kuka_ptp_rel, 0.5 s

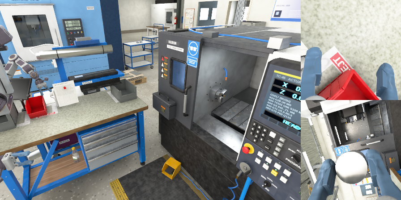R joints 127 119 84 46 42 -43 135, 208 -763 270, 96 -28 -1, -1 0 -100, 39. L joints 144 50 50 139 40 -9 127, 325 124 232, 28 -43 -86, -80 -59 4, 72. Torso joints 566. Base. Camera 410 -1578 892, 45 75 -47, 85 -52 -2

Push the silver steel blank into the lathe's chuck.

R: PTP_REL {A1 0.06, A2 0.19, A3 0.03, A4 0.26, A5 0.07, A6 0.13, A7 -0.03}
R: GRIP(29.5)
L: PTP_REL {A1 0.07, A2 0.11, A3 -0.04, A4 0.06, A5 0.07, A6 -0.04, A7 -0.06}
SET_base({forward 4.7, left -53.8, turn_left 4.08})
